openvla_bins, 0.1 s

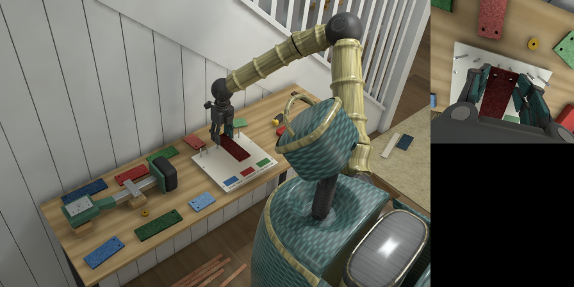R 28 -32 1805, 0 74 68, 79 -41 45, 55. Camera 1289, 1 -74 -68

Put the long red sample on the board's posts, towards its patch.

127 128 131 128 128 128 104
